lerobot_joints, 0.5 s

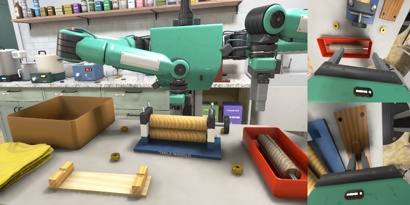R joints 97 20 -105 123 -91 76 18, 398 -17 27, -1 0 -100, -99 12 1, 17. L joints 95 47 -84 111 -83 98 148, 537 209 157, 0 0 -100, -99 10 0, 91. Torso joints 607. Base. Camera 1138 32 334, -94 -18 -29, -17 98 -5
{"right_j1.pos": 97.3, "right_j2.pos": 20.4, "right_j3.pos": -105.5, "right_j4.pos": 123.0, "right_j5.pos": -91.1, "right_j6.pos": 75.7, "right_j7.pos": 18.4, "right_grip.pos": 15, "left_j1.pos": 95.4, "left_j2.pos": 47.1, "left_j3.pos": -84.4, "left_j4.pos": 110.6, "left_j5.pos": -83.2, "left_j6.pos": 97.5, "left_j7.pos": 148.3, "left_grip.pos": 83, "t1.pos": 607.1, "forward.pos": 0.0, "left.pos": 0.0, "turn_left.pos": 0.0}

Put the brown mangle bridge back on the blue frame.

{"right_j1.pos": 101.5, "right_j2.pos": 21.1, "right_j3.pos": -101.9, "right_j4.pos": 123.5, "right_j5.pos": -84.9, "right_j6.pos": 78.0, "right_j7.pos": 17.4, "right_grip.pos": 7, "left_j1.pos": 95.4, "left_j2.pos": 47.1, "left_j3.pos": -84.5, "left_j4.pos": 110.7, "left_j5.pos": -83.2, "left_j6.pos": 97.5, "left_j7.pos": 148.3, "left_grip.pos": 83, "t1.pos": 607.8, "forward.pos": -0.1, "left.pos": -0.1, "turn_left.pos": 0.0}
